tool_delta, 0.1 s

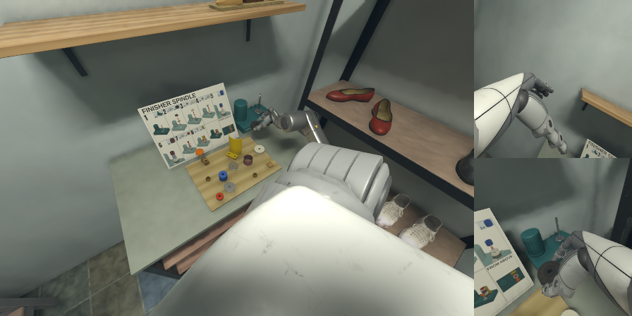R 103 535 667, -67 71 24, 34 0 94, 35, tips 12 13 134, 16 79 135, 7 49 67, -11 47 60. L -425 111 111, 8 43 90, 95 23 -20, 104, tips 9 10 133, 25 -112 135, 6 -113 135, -11 -113 131. Base. Head -53 50. Camera 672, 0 77 64, 100 0 0

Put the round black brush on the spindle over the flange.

R515549497495499505485t501513499i501488498m500500500r500499500 L500500500500500500500 B500500500
